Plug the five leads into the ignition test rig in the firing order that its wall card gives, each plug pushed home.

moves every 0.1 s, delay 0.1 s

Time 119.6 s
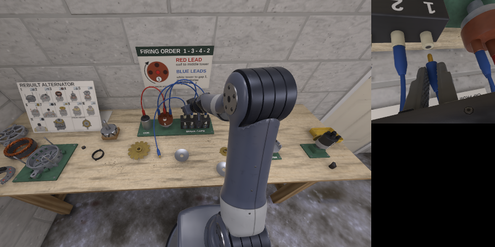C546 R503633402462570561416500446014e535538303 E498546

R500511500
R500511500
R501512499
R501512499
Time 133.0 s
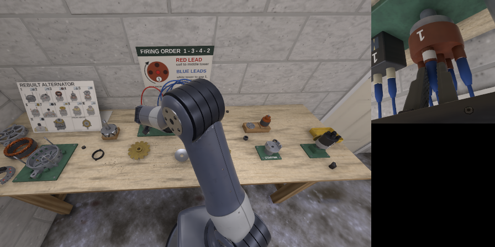C546 R475634393520568570404501527018e507544300 E498546

hold
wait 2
R500496497
R500492493
R499488489
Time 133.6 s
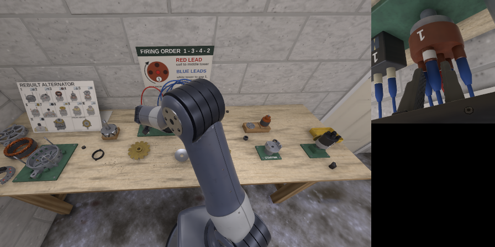C546 R475633392520568570404501527024e508543299 E498546

R499485484499500500505
R502480479496498499500
R506476475493496499511
R510473472490494499500
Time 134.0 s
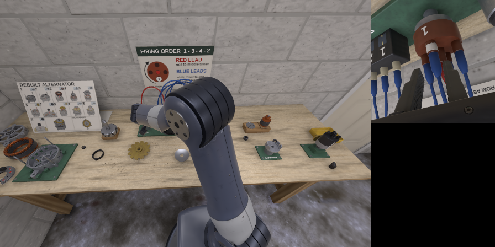C546 R475626384519571568403502524033e513537291 E498546

R513471470488492500512
R516472471487490501500
R518474473487489503510
R517477476489489504500
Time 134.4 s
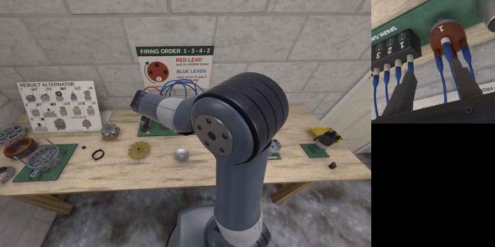C546 R480614372510582556401505511054e526531279 E498546

R514482481492490503503
R510487487495493502500
R506491492497495502500
hold
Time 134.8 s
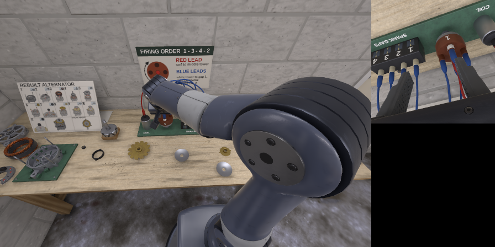C546 R485607364499588548400501497060e533528272 E498546

hold
R501500500
hold
hold
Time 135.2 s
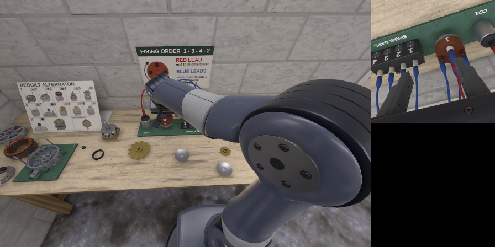C546 R486606364498588547400500496060e534528272 E498546

hold
hold
R501500500
hold
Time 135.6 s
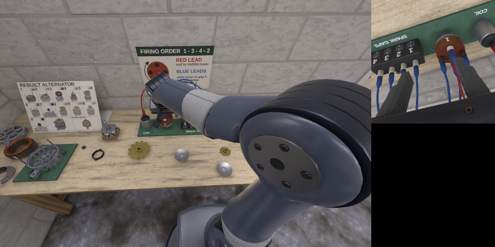C546 R486606364498588547400500496060e534528272 E498546

hold
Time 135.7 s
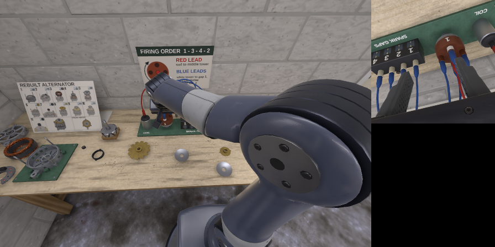C546 R486606364498588547400500496060e534528272 E498546

hold
hold
hold
R501499500
hold
hold
R501500500
done
